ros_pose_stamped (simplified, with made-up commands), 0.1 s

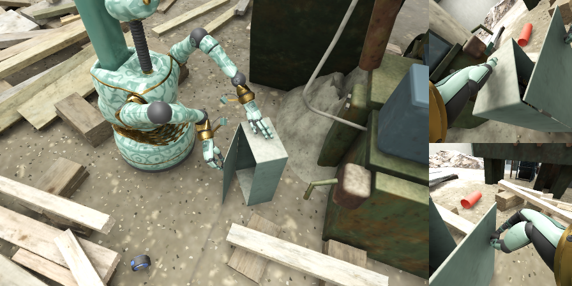R 439 -185 304, 65 1 -76, 1 -100 0, 6, tips 13 25 104, 13 51 106, 5 38 53. L 503 -7 351, 13 -7 -99, -86 50 -15, 23, tips 46 -87 62, 22 -119 83, 2 -126 89. Camera 618 -674 1131, -24 56 -80, 93 38 -1
right_pose: {position: {x: 0.4391, y: -0.1847, z: 0.3043}, orientation: {x: -0.939, y: -0.006, z: -0.344, w: 0.003}}
right_gripper: {position: 0.0064}
right_thumb: {thumb_x: 0.0129, thumb_y: 0.0254, thumb_z: 0.1040}
right_index: {index_x: 0.0129, index_y: 0.0508, index_z: 0.1059}
right_middle: {middle_x: 0.0054, middle_y: 0.0379, middle_z: 0.0531}
left_pose: {position: {x: 0.5034, y: -0.0072, z: 0.3512}, orientation: {x: -0.498, y: 0.864, z: -0.065, w: 0.038}}
left_gripper: {position: 0.0229}
left_thumb: {thumb_x: 0.0464, thumb_y: -0.0871, thumb_z: 0.0625}
left_index: {index_x: 0.0220, index_y: -0.1189, index_z: 0.0834}
left_middle: {middle_x: 0.0022, middle_y: -0.1264, middle_z: 0.0885}

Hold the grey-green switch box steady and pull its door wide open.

right_pose: {position: {x: 0.4369, y: -0.1843, z: 0.3072}, orientation: {x: -0.939, y: -0.007, z: -0.344, w: 0.002}}
right_gripper: {position: 0.0106}
right_thumb: {thumb_x: 0.0130, thumb_y: 0.0214, thumb_z: 0.1040}
right_index: {index_x: 0.0131, index_y: 0.0532, index_z: 0.1049}
right_middle: {middle_x: 0.0054, middle_y: 0.0374, middle_z: 0.0536}
left_pose: {position: {x: 0.5030, y: -0.0066, z: 0.3601}, orientation: {x: -0.499, y: 0.864, z: -0.061, w: 0.036}}
left_gripper: {position: 0.0217}
left_thumb: {thumb_x: 0.0471, thumb_y: -0.0874, thumb_z: 0.0625}
left_index: {index_x: 0.0220, index_y: -0.1204, index_z: 0.0818}
left_middle: {middle_x: 0.0018, middle_y: -0.1238, middle_z: 0.0910}
